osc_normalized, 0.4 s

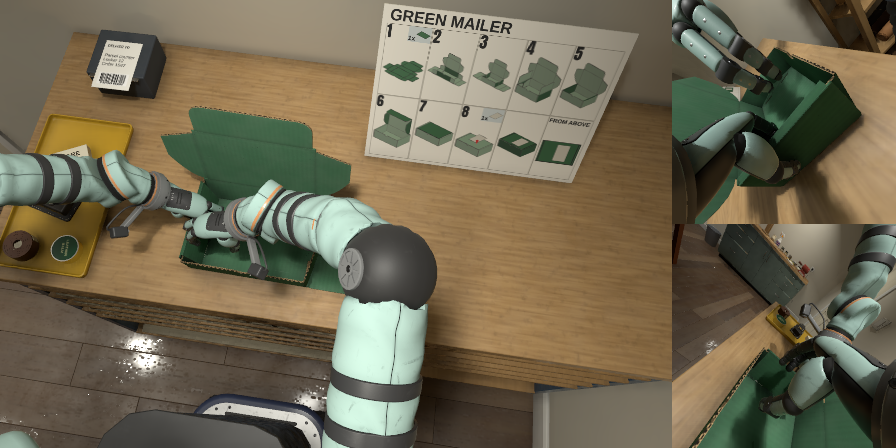R 458 42 102, -3 11 -99, 8 99 11, 50, tips 13 8 104, 18 70 105, 3 71 105. L 527 99 35, 14 1 -99, -6 100 0, 18, tips 13 -26 104, 18 -56 105, 4 -57 105. Base. Camera 214 -200 950, 34 5 -94, 14 -99 0

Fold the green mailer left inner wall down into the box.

[-0.011, -0.383, 0.083, -0.170, -0.167, -0.617, -0.24, 0.000, 0.000, 0.000, 0.000, 0.000, 0.000, 0.000, 0.000, 0.000, -0.002, -0.003, 0.003, 0.000, 0.000, 0.000, 0.55, -0.001, 0.009, 0.008, 0.000, -0.013, 0.000, 0.000, -0.007, 0.001, 0.000, 0.000, 0.000]
